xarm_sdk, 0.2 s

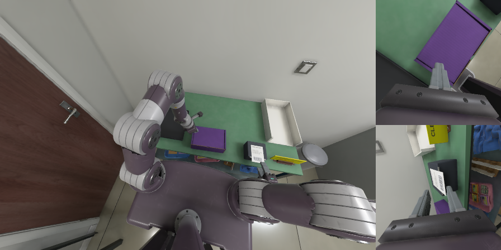R 275 -368 951, 91 6 -41, -41 -3 -91, 41. L 411 56 976, 20 -36 -91, -87 -50 0, 0. Base. Camera 7 13 1710, 51 12 -85, 23 -97 0
right.set_servo_cartesian([275.1, -367.9, 951.1, -114.1, -0.4, -86.3])
right.set_gripper_position(374)
left.set_servo_cartesian([411.1, 55.6, 976.4, 179.9, -24.7, -60.2])
left.set_gripper_position(0)
base.move(0.0, 0.0, 0.0)

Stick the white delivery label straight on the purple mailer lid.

right.set_servo_cartesian([273.9, -371.9, 948.8, -113.7, -0.4, -87.6])
left.set_servo_cartesian([411.3, 55.7, 976.3, 179.8, -24.7, -60.2])
base.move(0.0, 0.1, 0.0)
